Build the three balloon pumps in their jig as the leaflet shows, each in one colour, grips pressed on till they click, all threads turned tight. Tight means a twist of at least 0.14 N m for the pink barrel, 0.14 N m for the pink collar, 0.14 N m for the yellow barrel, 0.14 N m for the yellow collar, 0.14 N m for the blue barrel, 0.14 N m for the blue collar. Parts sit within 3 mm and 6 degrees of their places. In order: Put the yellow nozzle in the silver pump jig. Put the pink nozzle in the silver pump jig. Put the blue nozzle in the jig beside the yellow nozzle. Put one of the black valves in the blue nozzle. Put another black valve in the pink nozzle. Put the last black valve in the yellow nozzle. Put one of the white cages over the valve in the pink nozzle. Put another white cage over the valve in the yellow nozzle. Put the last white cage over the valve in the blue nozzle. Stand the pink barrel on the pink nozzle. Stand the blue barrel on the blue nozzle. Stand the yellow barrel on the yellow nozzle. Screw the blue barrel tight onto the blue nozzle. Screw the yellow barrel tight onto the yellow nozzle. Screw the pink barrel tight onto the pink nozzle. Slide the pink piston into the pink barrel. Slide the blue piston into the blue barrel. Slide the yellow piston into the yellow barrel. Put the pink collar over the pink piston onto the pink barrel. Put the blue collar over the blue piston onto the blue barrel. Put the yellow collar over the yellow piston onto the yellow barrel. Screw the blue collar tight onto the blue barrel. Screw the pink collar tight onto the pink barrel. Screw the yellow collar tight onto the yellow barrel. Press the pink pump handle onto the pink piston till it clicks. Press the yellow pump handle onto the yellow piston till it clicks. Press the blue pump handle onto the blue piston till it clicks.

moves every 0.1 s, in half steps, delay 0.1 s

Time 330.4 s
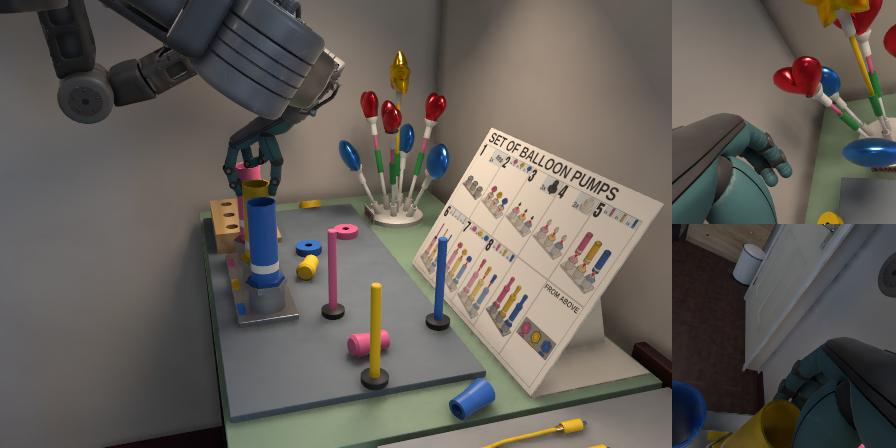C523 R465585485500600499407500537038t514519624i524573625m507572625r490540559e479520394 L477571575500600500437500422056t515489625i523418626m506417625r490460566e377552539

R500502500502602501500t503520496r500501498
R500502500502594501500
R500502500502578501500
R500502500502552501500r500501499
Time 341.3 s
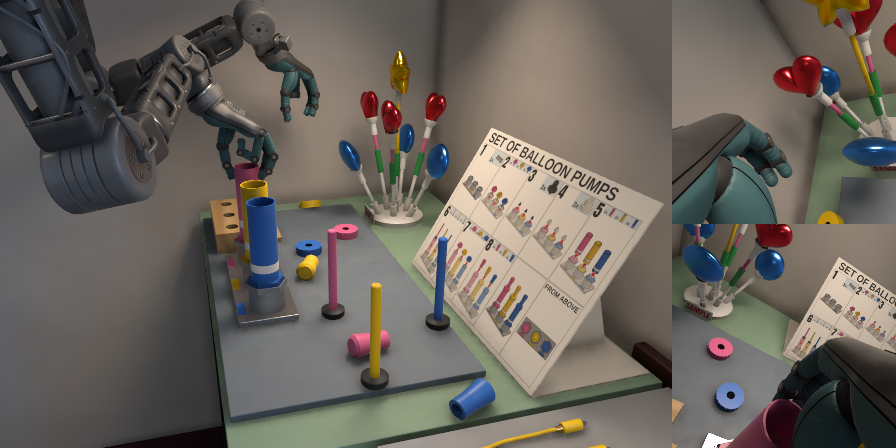C523 R457585506499600501600501505038t515519624i524571626m506572625r490542556e431551413 L477571575500600500437500422056t515489625i523418626m506417625r490460566e377552539

hold
hold
hold
Rt502519496i498491498m500491498r500501500e513498500
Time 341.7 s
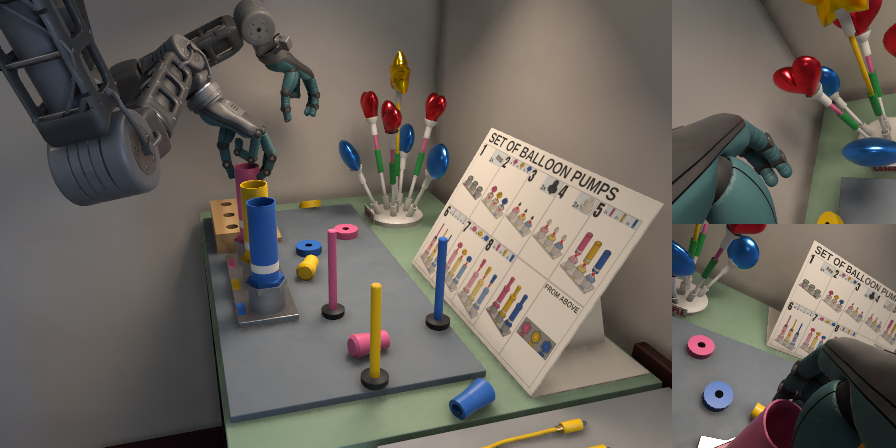C523 R458585506500600501600500494038t515519624i524571626m506572625r490542556e431551417 L477571575500600500437500422056t515489625i523418626m506417625r490460566e377552539

R500500500500494500500t501508499i499496499m500496499
R500498500500482500500t500499500i500501500m500501500r500499500
R500500500500464500500t500497500i501502500m500503500r500499500e531496468
R499500502499434497500t500496500i500504500m500504500
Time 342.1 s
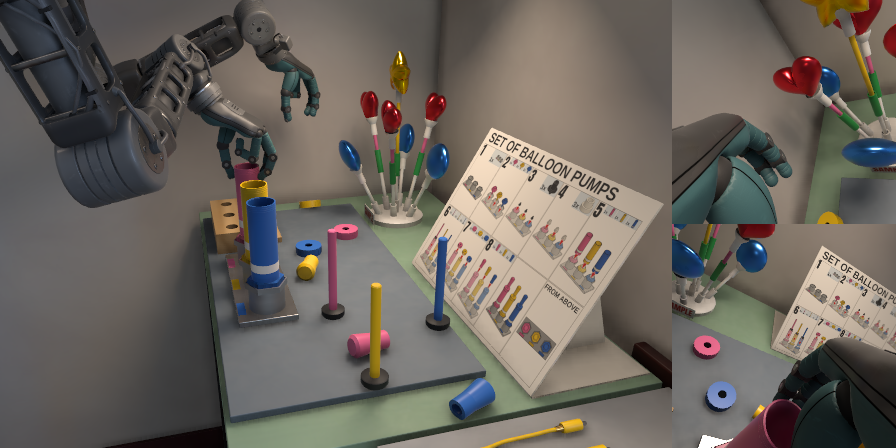C523 R457585506499600500600501502041t515517625i524573626m506573626r490542556e434550416 L477571575500600500437500422056t515489625i523418626m506417625r490460566e377552539

R502500501499406497500t500492500i500510500m500509500r500499503
R501500498498392499500t500495500i500508500m500507500r500499505e583472416
R501500498500388500500t500498500i500504500r500500506
R500500500500388500500r500499506
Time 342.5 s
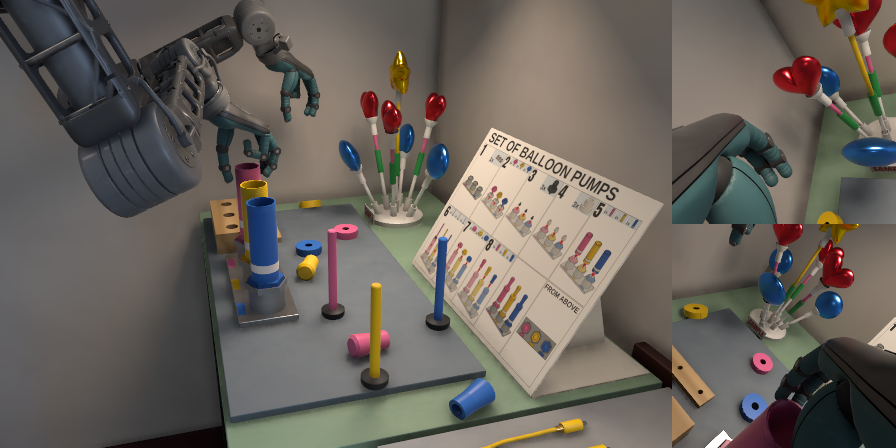C523 R458585506500600499579500561056t515511625i524582626m506581626r490541560e446547403 L477571575500600500437500422056t515489625i523418626m506417625r490460566e377552539

R499498502500388500500t500501500r500499505e594436452
R499498502500388500500
R502498501502390501500
R502498501501396503500
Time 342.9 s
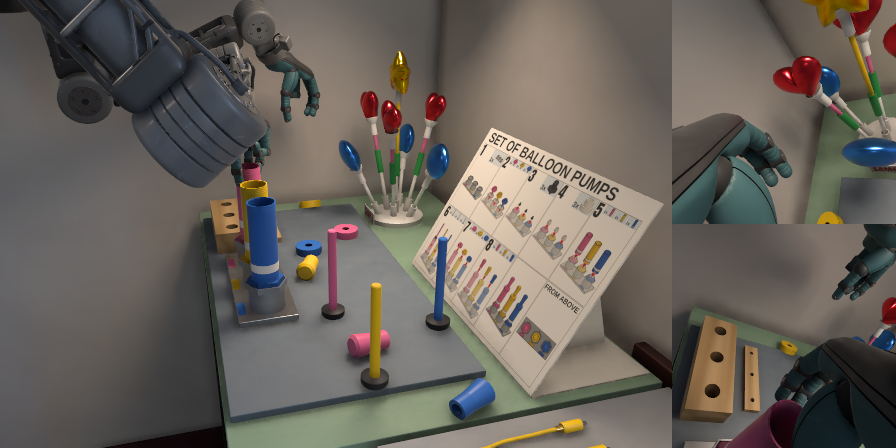C523 R458585506501600499503501600055t515512625i524581626m506582626r490540566e470531393 L477571575500600500437500422056t515489625i523418626m506417625r490460566e377552539

R503498499499404502500
R502498501500406500500e544448546
R501500503500404500500
R498500504499400502500
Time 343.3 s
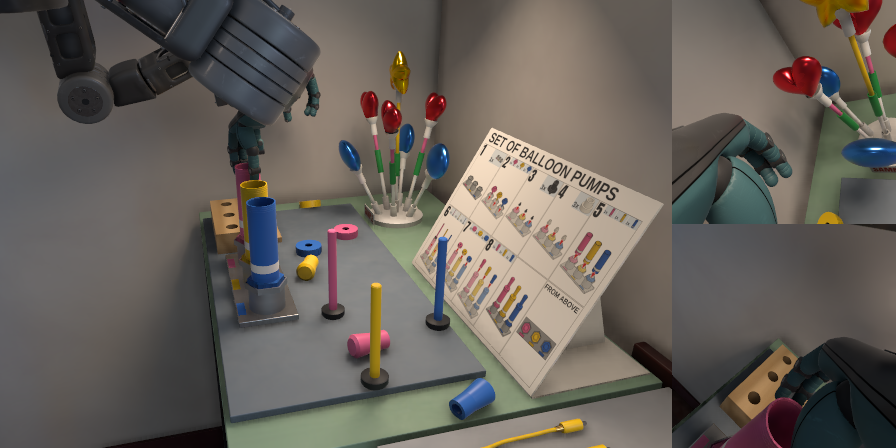C523 R459584506501600500448501585055t515512625i524581626m506582626r490540566e478521398 L477571575500600500437500422056t515489625i523418626m506417625r490460566e377552539

R499498502499396502500
R499498502498392499500
R499498502498390499500
R499498502498394499500
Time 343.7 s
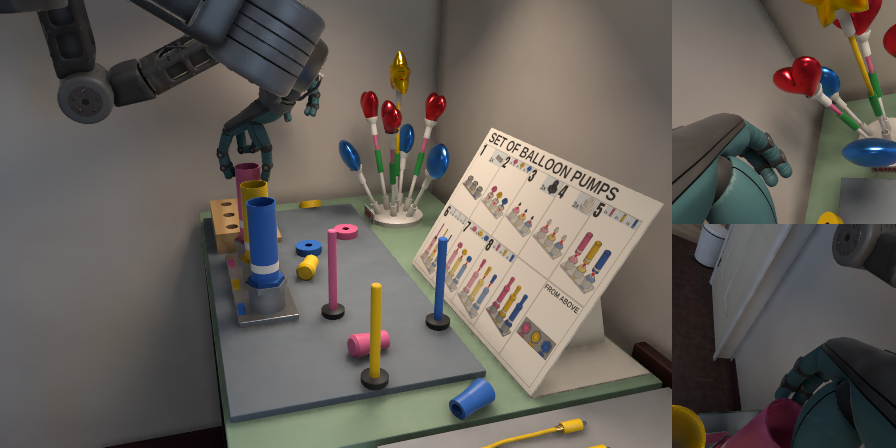C523 R458584507501600500404501529055t515512625i524581626m506582626r490540566e480517414 L477571575500600500437500422056t515489625i523418626m506417625r490460566e377552539

R498498499497410501500
R498498499498434499500
R500500500498466499500
hold
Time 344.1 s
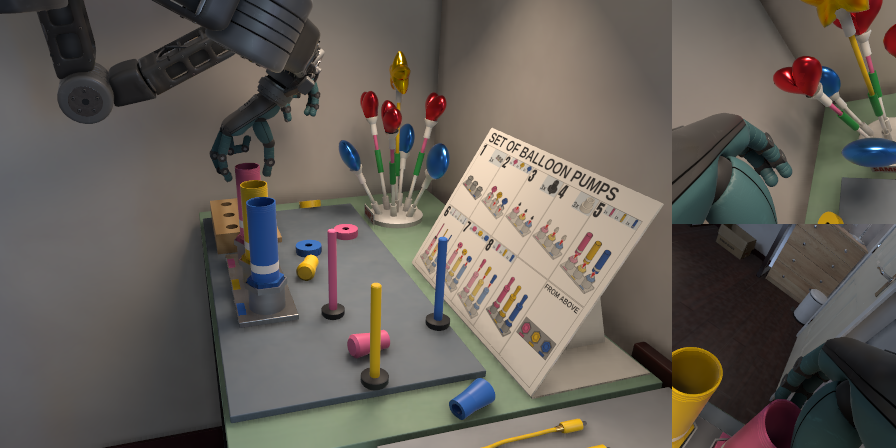C523 R458584507500600500404500473055t515512625i524581626m506582626r490540566e476514431 L477571575500600500437500422056t515489625i523418626m506417625r490460566e377552539

hold
hold
Rt500504500i499496500m500496500
Rt500505500i499495500m500495500
Ri500495500m500494500
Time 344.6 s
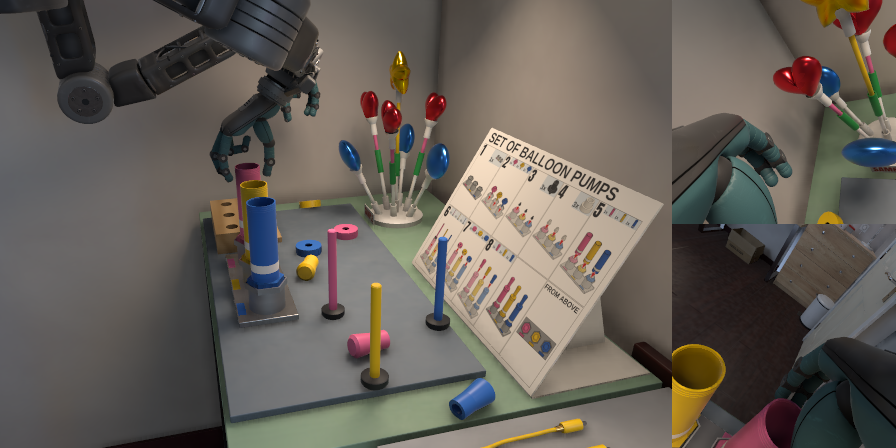C523 R458584507500600500404500472051t515514625i524579626m506580626r490540566e476513433 L477571575500600500437500422056t515489625i523418626m506417625r490460566e377552539

Rt500504500i500494500m500494500
Rt499504500i500494500m500494500
Rt499504500i500494500m500494500
Rt500502499i500498499m500499499
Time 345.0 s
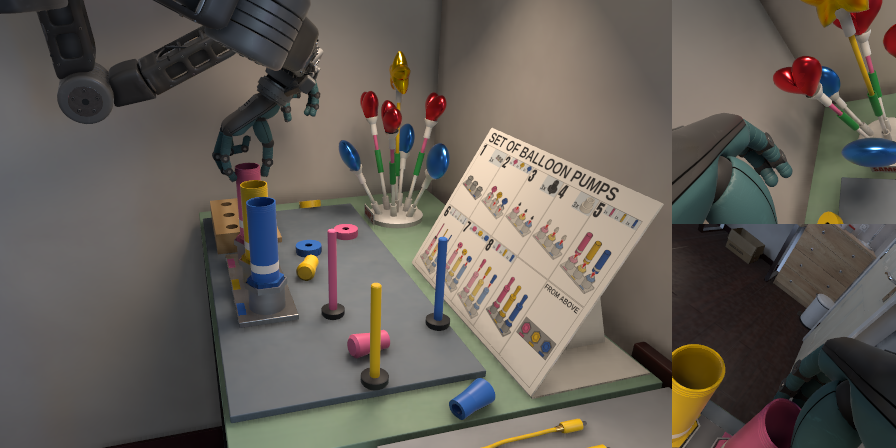C523 R458584507500600500404500472041t515517625i524573626m506573626r490540566e476513433 L477571575500600500437500422056t515489625i523418626m506417625r490460566e377552539

Rt501510498i500496498m500496498r500500499
Rt502518496i499493498m500493497r500500497
Rt502520496i499490498m500491497
Rr500500497
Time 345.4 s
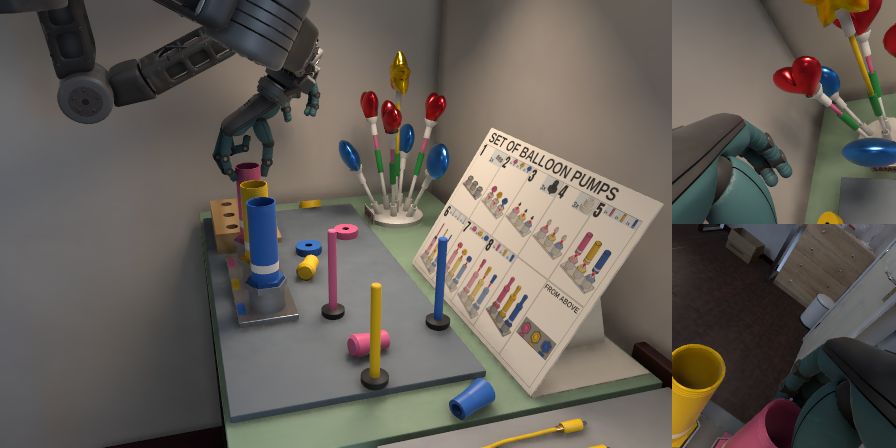C523 R458584507500600500404500472038t516519624i524573625m506572625r490540563e475513433 L477571575500600500437500422056t515489625i523418626m506417625r490460566e377552539

R500500500500516500500i499489498r500500497
R500500500500536500500e513504469
R501500498500566500500t501519496r500500497
R501500498500590500500
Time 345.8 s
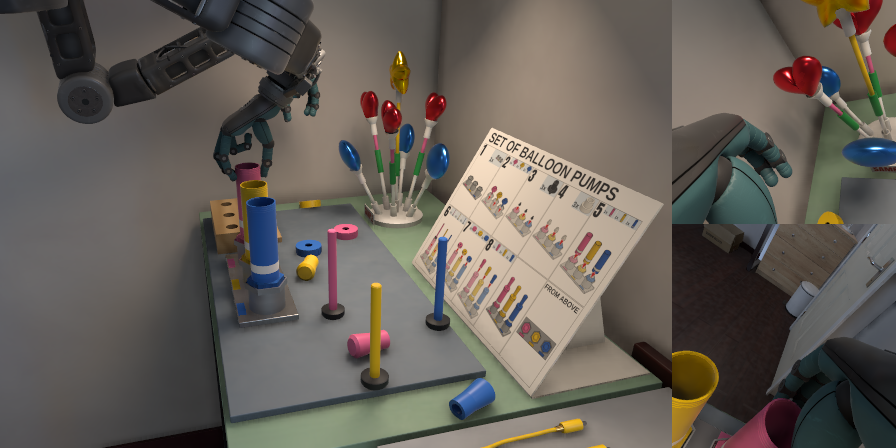C523 R458584507500600499401500488038t515519624i524572625m506572625r490540560e477514430 L477571575500600500437500422056t515489625i523418626m506417625r490460566e377552539

R501502498502606501500r500501497
R500500500502610501500e513518395
R500500500504606502500
R500500500504600502500t503519496r500501499e494520417
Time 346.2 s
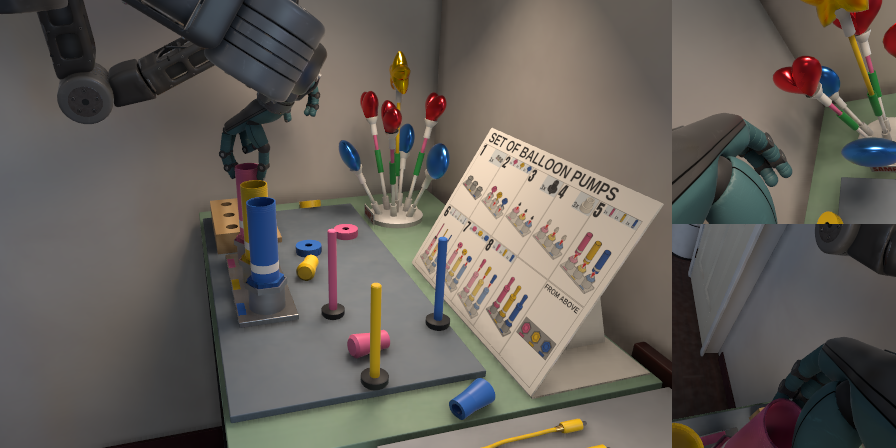C523 R458584507501600499418501557038t514519624i524572625m506572625r490541557e480518412 L477571575500600500437500422056t515489625i523418626m506417625r490460566e377552539

R500500500504596502500
R499500502502594501500
R499500502502594501500r499501499
R499500502502598501500
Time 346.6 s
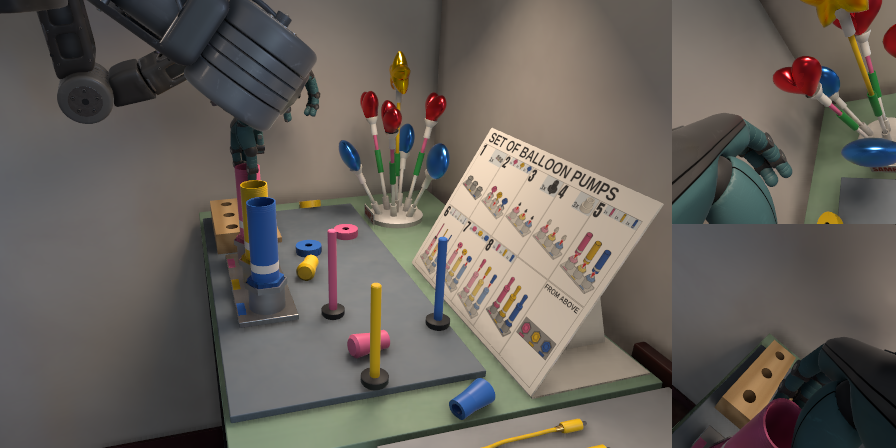C523 R459585506500600499478501598038t515519624i524572625m506572625r490542556e476525396 L477571575500600500437500422056t515489625i523418626m506417625r490460566e377552539

R499500502502604501500
R500500500502608501500
R502500501503610499500
R502500501501612498500
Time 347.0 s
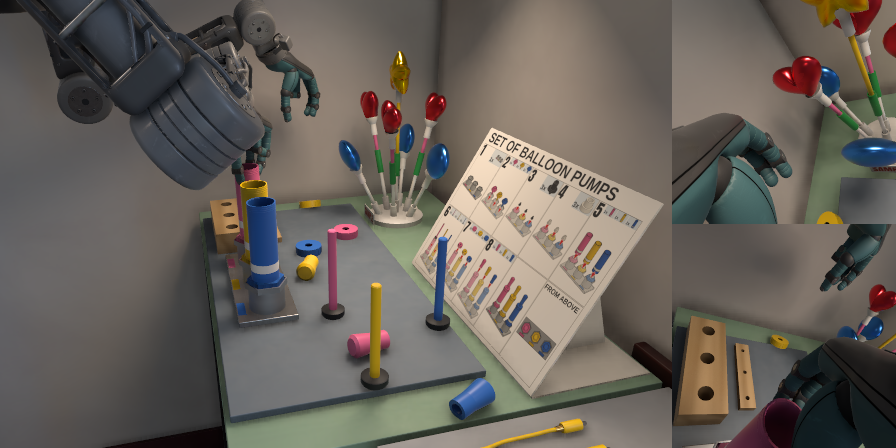C523 R458585506499600500541501591038t515519624i524572625m506572625r489543556e464536394 L477571575500600500437500422056t515489625i523418626m506417625r490460566e377552539

R502500501500612500500e408556562
R500500500500612500500
R500500500500610500500
R497500501498594499500e429518581
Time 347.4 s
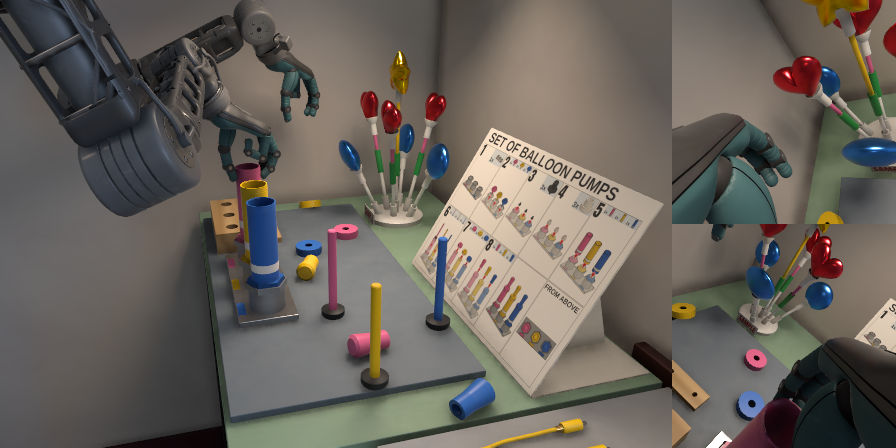C523 R458585506499600501596501528038t515519624i524572625m506572625r489543556e441549408 L477571575500600500437500422056t515489625i523418626m506417625r490460566e377552539

R500500500498574499500e462502568
R501500498498544499500t504519496i498490498
hold
hold
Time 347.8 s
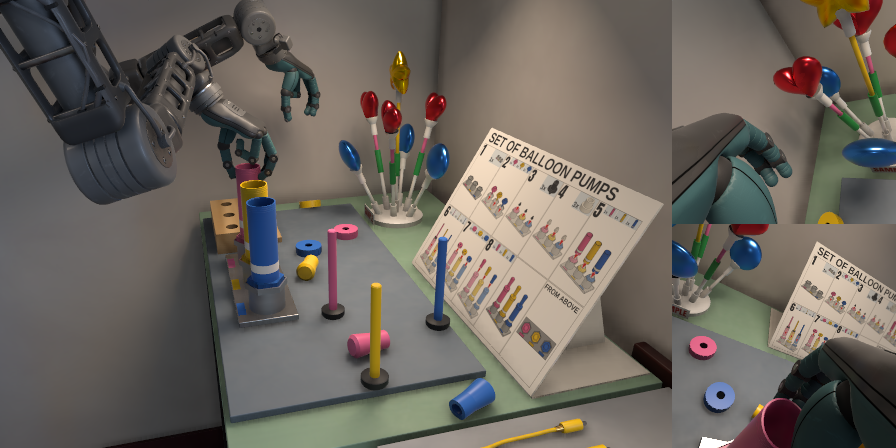C523 R458585506500600501600501494038t516519624i524572625m506572625r489543556e436549416 L477571575500600500437500422056t515489625i523418626m506417625r490460566e377552539

hold
hold
R499500502500498500500t501510499i499495499m500496499
R499498502500494500500t499500500i500499500m500499500
R500498500498482499500t500498500i500502500m500502500
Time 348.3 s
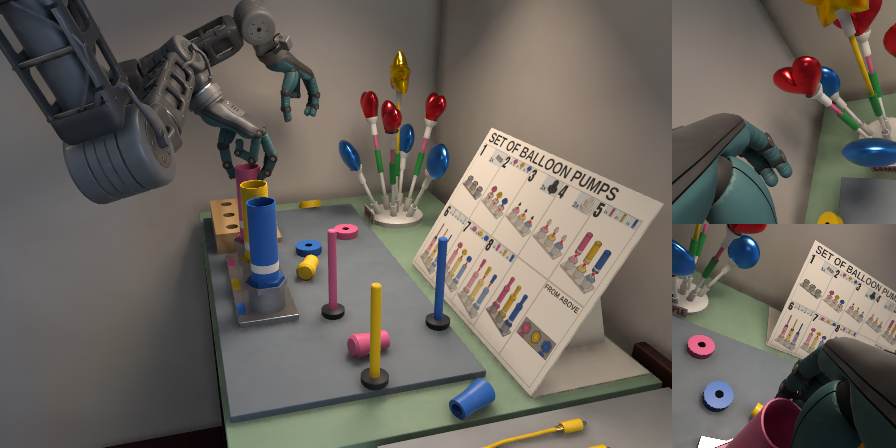C523 R458585506500600501600500495039t517518624i523573625m506571625r489543556e436549417 L477571575500600500437500422056t515489625i523418626m506417625r490460566e377552539

R500500500499464497500t500496500i500504500m500504500e530496470
R501500498501434498500t500494500i500509500m500509500r500499502
R503500499500408500500t499495500i500507500m500508500r501498506
R501500498498392499500t499498500r501497507e584468419
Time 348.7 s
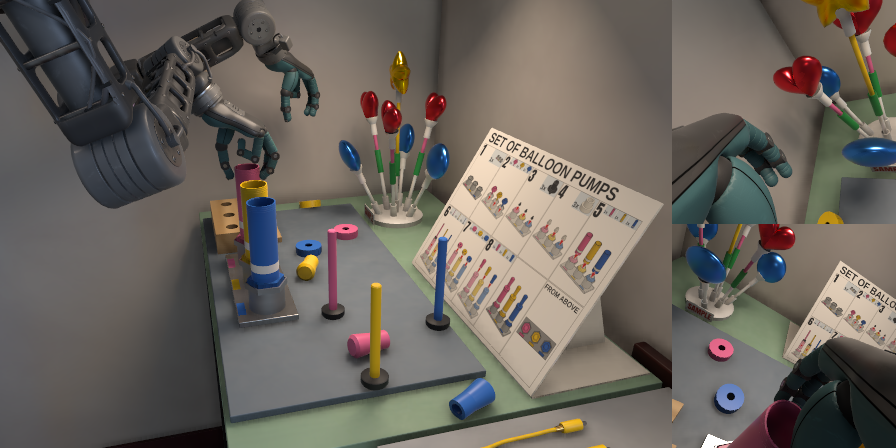C523 R458585506500600500596500528051t517513624i523579625m506578625r489542557e445548407 L477571575500600500437500422056t515489625i523418626m506417625r490460566e377552539

R500500500498388499500t499500500r501498506
R500500500500388500500r500500504
R500500500500388500500r500500503e592432453
R500500500500390500500
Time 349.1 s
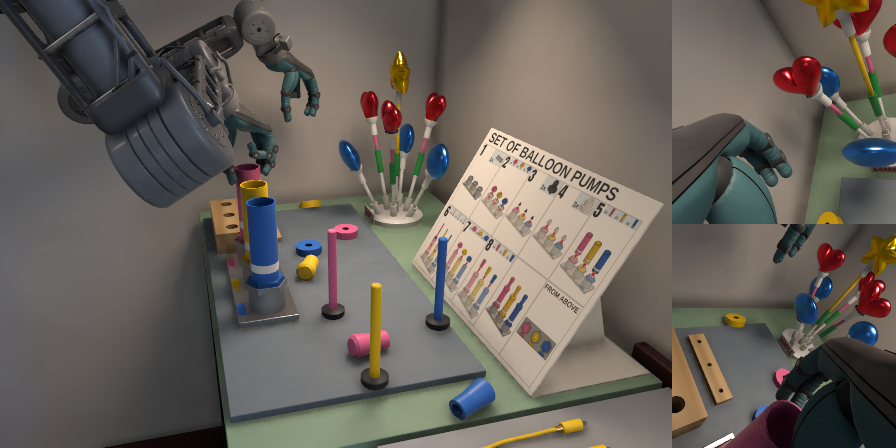C523 R458585506500600499550501587055t516512624i523582625m506581625r490540564e463537395 L477571575500600500437500422056t515489625i523418626m506417625r490460566e377552539

R502498501500394500500r500500501
R502498501501400503500
R502498501501406503500
R502498501499410502500
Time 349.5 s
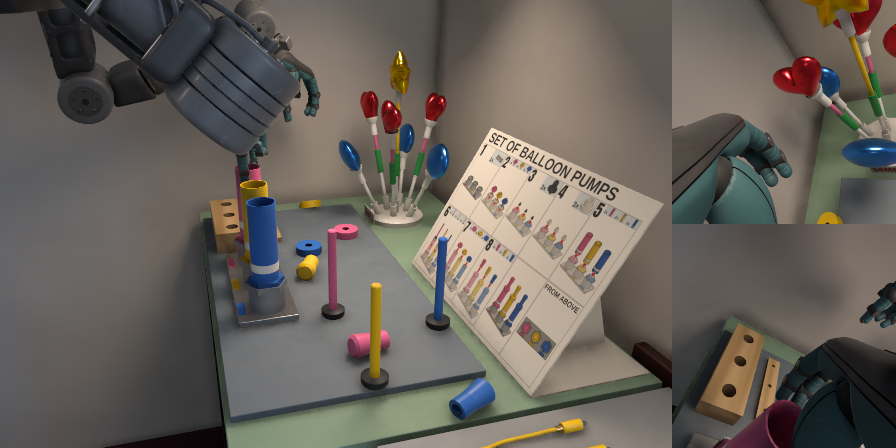C523 R459585506501600500480501598055t516512624i523582625m506581625r490540566e478521397 L477571575500600500437500422056t515489625i523418626m506417625r490460566e377552539

R499498502500412500500e522468551
R499498502499410502500
R497500501497404501500
R501498503498396499500
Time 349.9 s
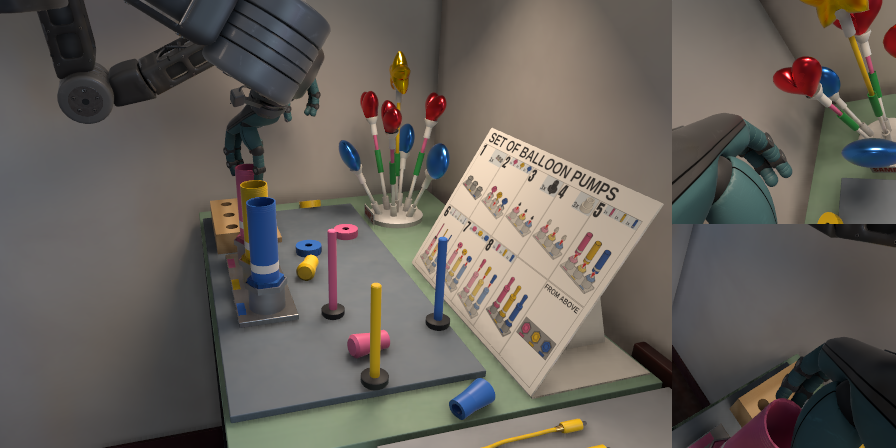C523 R459585506500600500426500567055t516512624i523582625m506581625r490540566e481516408 L477571575500600500437500422056t515489625i523418626m506417625r490460566e377552539

R499500502500390500500
R500500500500390500500
R500498500498404499500
R500498500496422498500e471494573
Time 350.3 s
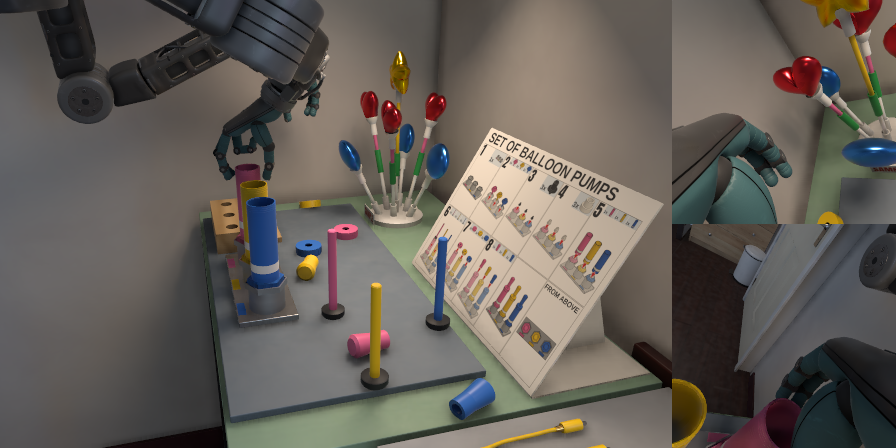C523 R458584507500600501400500499055t516512624i523582625m506581625r490540566e478514428 L477571575500600500437500422056t515489625i523418626m506417625r490460566e377552539

R500500500496454498500
R498502499498482499500
hold
hold
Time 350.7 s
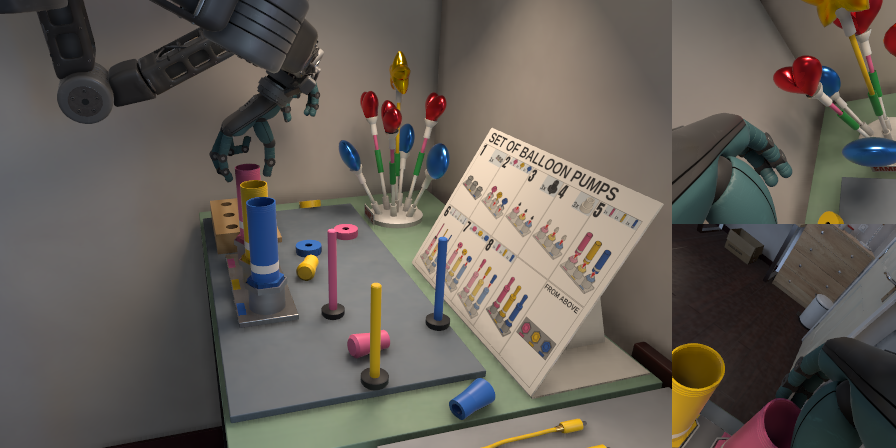C523 R458584507500600500404500472055t516512624i523582625m506581625r490540566e475514433 L477571575500600500437500422056t515489625i523418626m506417625r490460566e377552539

hold
Rt499505500i500495500m500496500
hold
Rt500505500i500495500m500495500
Rt500504500i500495500m500496500
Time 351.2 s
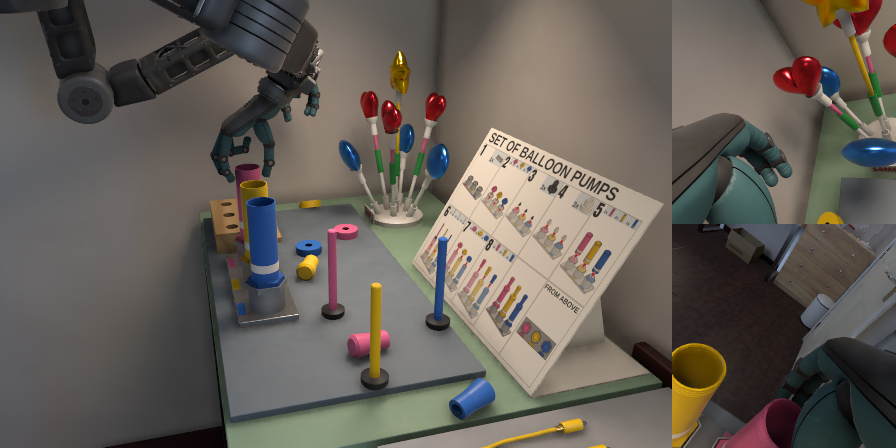C523 R458584507500600499404500472048t515515624i523578625m506579625r490540566e475514433 L477571575500600500437500422056t515489625i523418626m506417625r490460566e377552539

Rt500504500i500495500m500496500
Rt500504500i500495500m500496500
Rt500499500i501500500m500496500
Rt500503500i500498500m500499500
Rt501511498i499495499m500497499r500500498
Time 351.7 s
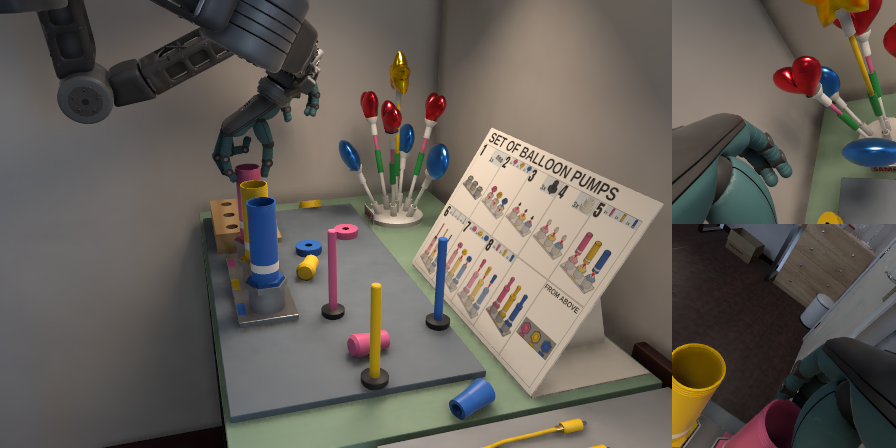C523 R458584507500600499404500472042t515517625i524574626m506573625r490540566e475514433 L477571575500600500437500422056t515489625i523418626m506417625r490460566e377552539

Rt501519496i499491498m500494498r500500497
R500500500500508500500t501520496i499490498m500492498r500500497
R500500500500526500500t501520496i499489498m500491498r500500497
R500500500500552500500r500500497
R502500501502582501500t502519496m500490497r500500497
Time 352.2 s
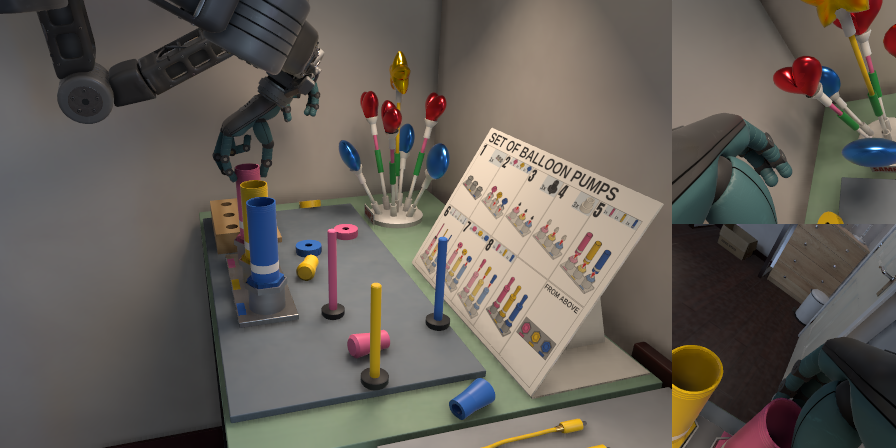C523 R458584507500600499402500479038t514520624i524573625m506573625r490540562e476515431 L477571575500600500437500422056t515489625i523418626m506417625r490460566e377552539

R502500501502602501500t503519496r500500497e518524400
R501502498502610501500
R501502498502610501500r500501498
R500500500502608501500
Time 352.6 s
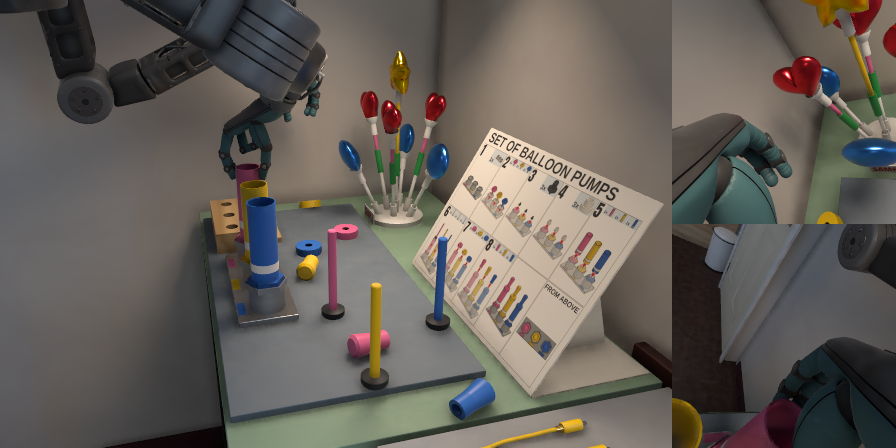C523 R459585507500600499414501551038t514520624i524573625m506573625r490540558e479520409 L477571575500600500437500422056t515489625i523418626m506417625r490460566e377552539

R499500502504604502500e477538420
R499500502504600502500r500501499
R498500499504598502500e451554450
R500500500502600501500
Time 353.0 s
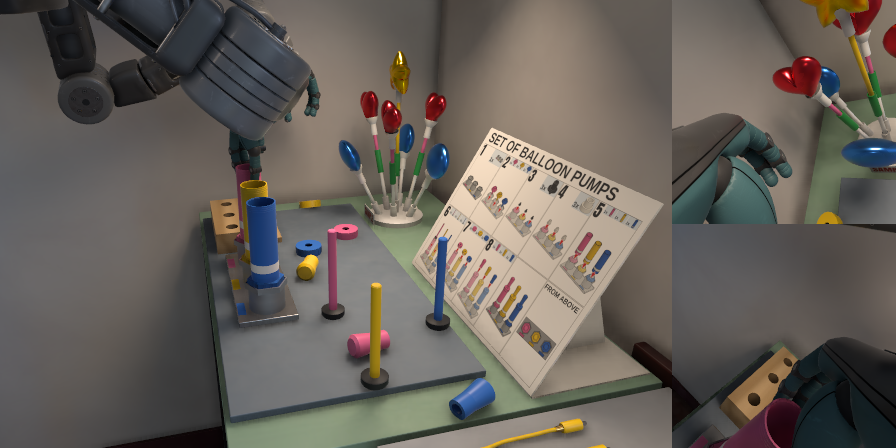C523 R459585507500600499469500595038t514520624i524572625m506573625r490542557e473528395 L477571575500600500437500422056t515489625i523418626m506417625r490460566e377552539

R499500502502604501500t504520496r500501499
R501500503502608501500
R501500503502610501500
R501500503500610500500e408558542
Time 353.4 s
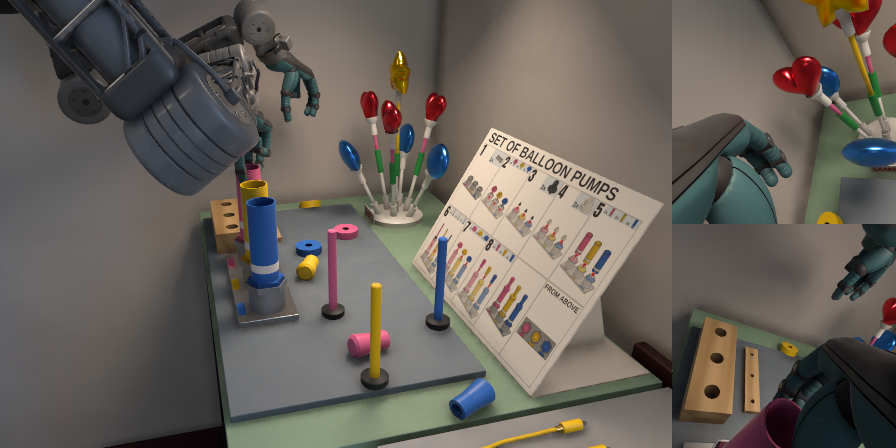C523 R459585506499600500539501592038t515520624i524573626m506573625r490543556e456542394 L477571575500600500437500422056t515489625i523418626m506417625r490460566e377552539

R499500502500612500500e421542562
R502500501500612500500
R500502500500610500500e421526584
R500502500498596499500
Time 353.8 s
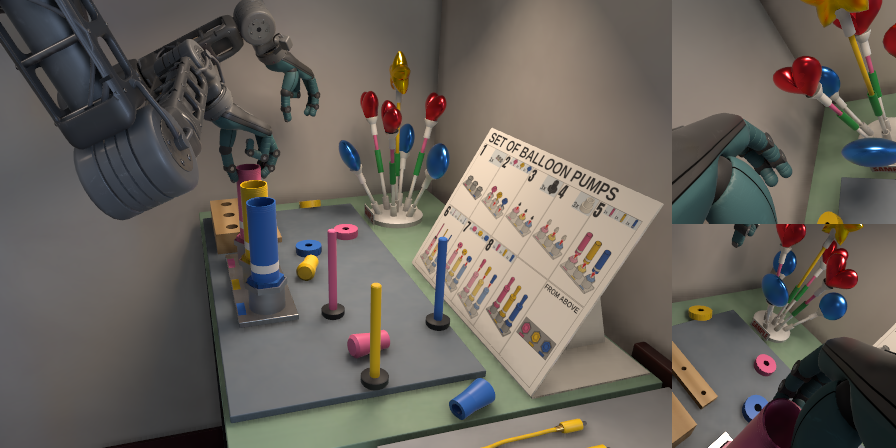C523 R458586506498600501592501539038t515520624i524573626m506573625r490543556e439550408 L477571575500600500437500422056t515489625i523418626m506417625r490460566e377552539

R500500500498578499500e457502570
R498500499498546499500
hold
R500502500498504499500
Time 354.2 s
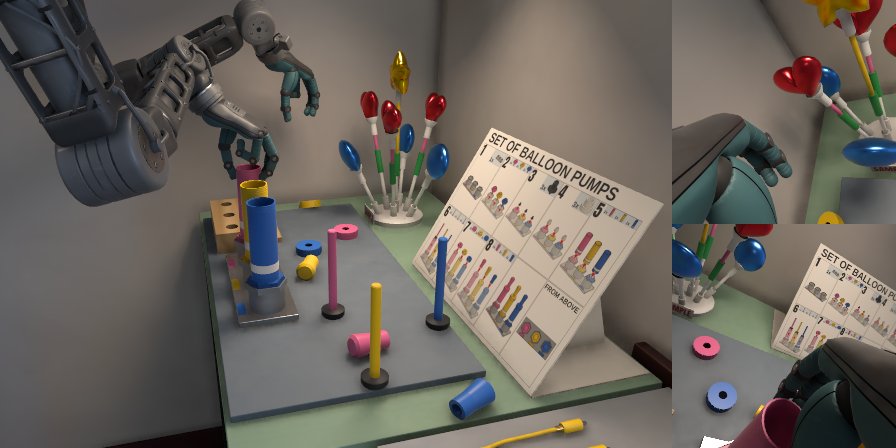C523 R458586506499600501600501495038t515519624i524573626m506573625r490543556e434550416 L477571575500600500437500422056t515489625i523418626m506417625r490460566e377552539

hold
R500500500
Rt501511498i499494499m500495499e510498498
R500500500500496500500t500501500i500499500m500499500
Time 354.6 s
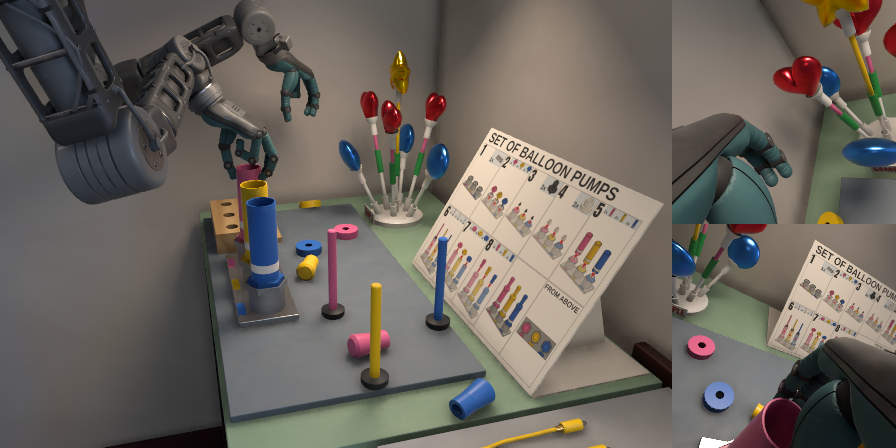C523 R458586506500600501600500494038t515519624i524573626m506573625r490543556e433550417 L477571575500600500437500422056t515489625i523418626m506417625r490460566e377552539

R502500501500488500500t500498500i500502500m500502500e522496491
R499500502498476499500t500497500i500504500m500504500
R500500500499454497500t500493500i500509500m500508500r500499502
R500500500501422498500m500507500r500499505e559488433
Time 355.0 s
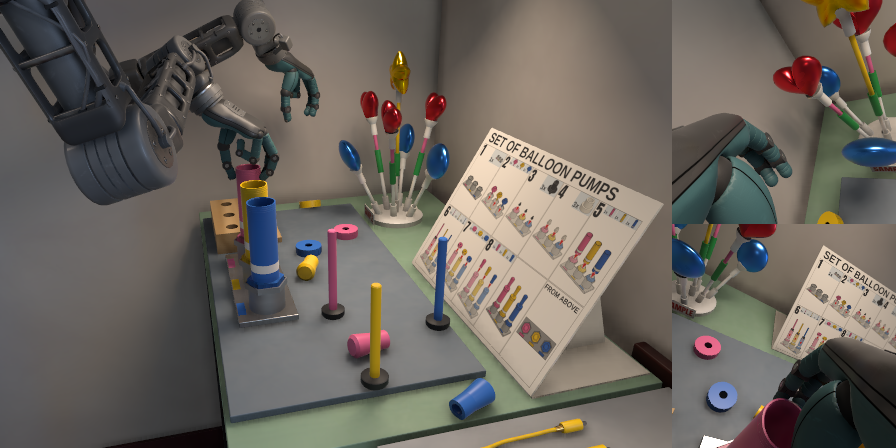C523 R458586506500600500600500505045t515516624i524576626m506576625r490543556e439549413 L477571575500600500437500422056t515489625i523418626m506417625r490460566e377552539

R501500498500400500500t500497500i500504500m500504500r500497506
R501500498498390499500r500498506
R499500502500388500500r500499505e588452429
R499500502500388500500
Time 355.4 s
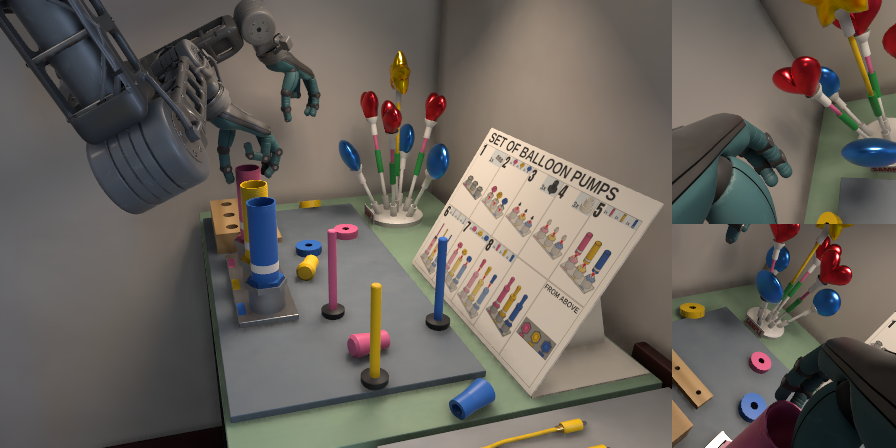C523 R458586506500600499580500560055t515512624i524582626m506581625r490540562e450545402 L477571575500600500437500422056t515489625i523418626m506417625r490460566e377552539

R503498499500390500500
R500498500500390500500r500500501
R500498500502394501500
R502498501501402503500
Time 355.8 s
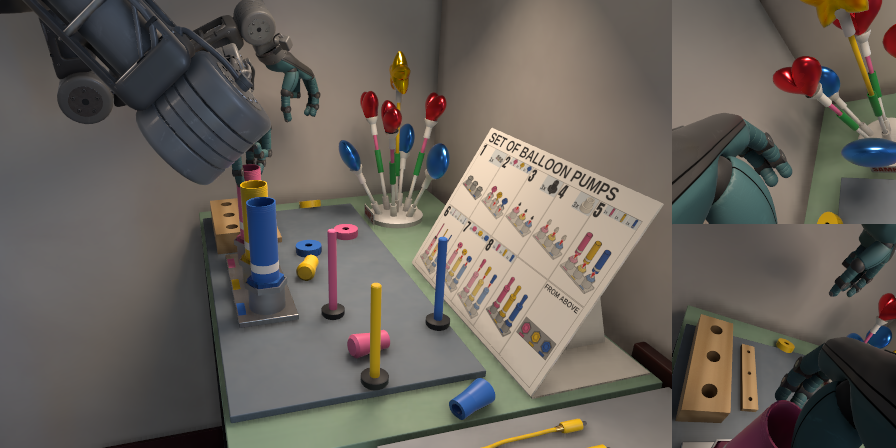C523 R458586506501600499506501600055t515512624i524582626m506581625r490540566e472528394 L477571575500600500437500422056t515489625i523418626m506417625r490460566e377552539

R504498502499410502500
R501498503500410500500
R501498503500408500500
R500500500499404502500
